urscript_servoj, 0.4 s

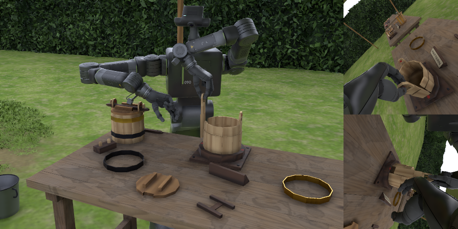R joints 84 76 -84 124 118 -41 -110, 416 -177 193, 70 35 -62, -53 84 -12, 55, tips 15 12 125, 24 81 126, 7 82 126, -10 40 66, -22 39 60. L joints 128 -4 -102 100 108 -110 153, 353 -15 274, 0 8 -100, -50 -86 -7, 4, tips 15 -38 124, 23 -56 125, 6 -56 125, -10 -42 56, -22 -42 51. Torso joints 282. Base. Camera 1738 -306 638, -95 10 -31, 11 99 0
servoj([1.4588, 1.3178, -1.4621, 2.1597, 2.0580, -0.7175, -1.9171]) # right
rq_move(110) # right
set_thumb([0.015, 0.012, 0.125]) # right
set_index([0.024, 0.081, 0.126]) # right
set_middle([0.007, 0.082, 0.126]) # right
set_ring([-0.010, 0.040, 0.066]) # right
set_little([-0.022, 0.039, 0.060]) # right
servoj([2.2360, -0.0656, -1.7855, 1.7420, 1.8868, -1.9159, 2.6681]) # left
rq_move(245) # left
set_thumb([0.015, -0.038, 0.124]) # left
set_index([0.023, -0.056, 0.125]) # left
set_middle([0.006, -0.056, 0.125]) # left
set_ring([-0.010, -0.042, 0.056]) # left
set_little([-0.022, -0.042, 0.051]) # left
set_torso([0.282])
set_base([0.000, 0.000, 0.0000])

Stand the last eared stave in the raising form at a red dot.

servoj([1.4587, 1.3186, -1.4615, 2.1593, 2.0600, -0.7180, -1.9196]) # right
set_middle([0.006, 0.082, 0.126]) # right
servoj([2.2121, -0.0832, -1.7911, 1.7313, 1.8799, -1.9247, 2.6712]) # left
rq_move(255) # left
set_thumb([0.016, -0.049, 0.121]) # left
set_index([0.023, -0.052, 0.124]) # left
set_middle([0.006, -0.052, 0.123]) # left
set_little([-0.021, -0.042, 0.051]) # left
set_base([0.000, 0.000, -0.0002])
